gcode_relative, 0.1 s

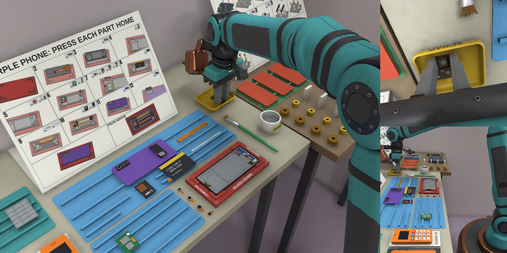R 565 -494 8, 0 0 -100, 36 93 0, 20. Camera 264 336 702, 32 -66 -68, -90 -44 0

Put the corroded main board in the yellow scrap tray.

G91 G1 X0.1 Y0.0 Z3.4 A0.0 B0.0 C0.0 S28.8
